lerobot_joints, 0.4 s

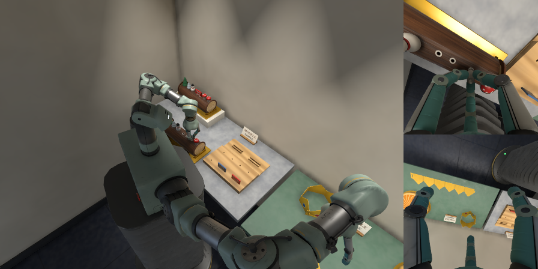R joints -11 125 19 85 -97 120 56, 387 -505 467, 0 0 -100, 0 100 0, 142, tips 0 -82 147, 71 41 147, -71 41 147. L joints 82 73 -100 133 -133 95 22, 329 330 124, 0 0 -100, 98 -21 0, 11, tips 0 13 147, 11 -7 146, -12 -8 146. Torso joints 480. Base. Camera -54 -579 1193, 30 61 -73, 89 -45 -1
{"right_j1.pos": -10.7, "right_j2.pos": 124.8, "right_j3.pos": 18.5, "right_j4.pos": 85.1, "right_j5.pos": -97.1, "right_j6.pos": 120.1, "right_j7.pos": 55.6, "right_grip.pos": 100, "right_thumb_x.pos": 0.0, "right_thumb_y.pos": -81.8, "right_thumb_z.pos": 146.7, "right_index_x.pos": 70.7, "right_index_y.pos": 40.8, "right_index_z.pos": 146.7, "right_middle_x.pos": -70.7, "right_middle_y.pos": 40.8, "right_middle_z.pos": 146.7, "left_j1.pos": 82.3, "left_j2.pos": 72.7, "left_j3.pos": -100.3, "left_j4.pos": 133.5, "left_j5.pos": -132.6, "left_j6.pos": 94.7, "left_j7.pos": 22.0, "left_grip.pos": 7, "left_thumb_x.pos": 0.0, "left_thumb_y.pos": 12.5, "left_thumb_z.pos": 146.6, "left_index_x.pos": 11.0, "left_index_y.pos": -6.6, "left_index_z.pos": 146.1, "left_middle_x.pos": -12.4, "left_middle_y.pos": -7.5, "left_middle_z.pos": 146.3, "t1.pos": 480.3, "forward.pos": 0.0, "left.pos": 0.0, "turn_left.pos": 0.0}

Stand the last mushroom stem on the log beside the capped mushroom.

{"right_j1.pos": -10.7, "right_j2.pos": 124.9, "right_j3.pos": 18.5, "right_j4.pos": 85.0, "right_j5.pos": -97.1, "right_j6.pos": 120.2, "right_j7.pos": 55.5, "right_grip.pos": 100, "right_thumb_x.pos": 0.0, "right_thumb_y.pos": -81.8, "right_thumb_z.pos": 146.7, "right_index_x.pos": 70.7, "right_index_y.pos": 40.8, "right_index_z.pos": 146.8, "right_middle_x.pos": -70.7, "right_middle_y.pos": 40.8, "right_middle_z.pos": 146.8, "left_j1.pos": 83.4, "left_j2.pos": 72.1, "left_j3.pos": -103.7, "left_j4.pos": 132.9, "left_j5.pos": -132.9, "left_j6.pos": 92.1, "left_j7.pos": 23.5, "left_grip.pos": 0, "left_thumb_x.pos": 0.0, "left_thumb_y.pos": 5.1, "left_thumb_z.pos": 142.6, "left_index_x.pos": 3.7, "left_index_y.pos": -2.5, "left_index_z.pos": 142.1, "left_middle_x.pos": -3.4, "left_middle_y.pos": -1.6, "left_middle_z.pos": 141.3, "t1.pos": 479.7, "forward.pos": 0.0, "left.pos": 0.0, "turn_left.pos": 0.0}
